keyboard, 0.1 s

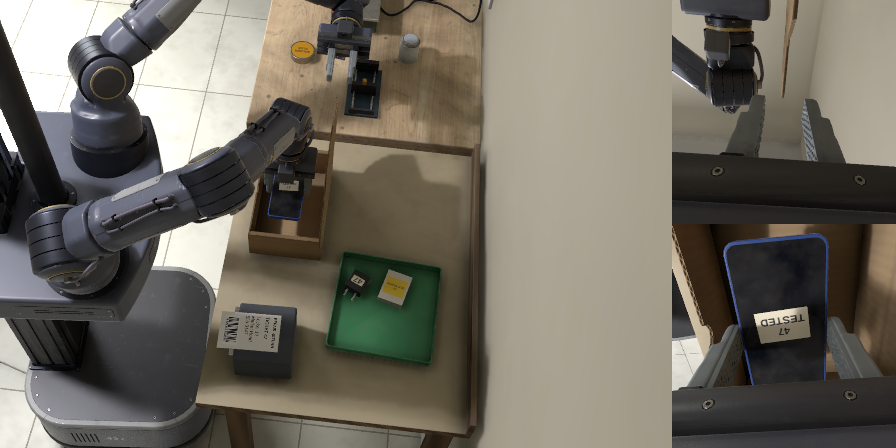R -30 1444 1014, -1 100 0, 99 1 -10, 68. L 69 1273 1177, -10 0 -99, 99 0 -10, 30. Base. Camera 1530, 4 84 54, 100 -5 0

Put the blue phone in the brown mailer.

R> d1 f17 x10
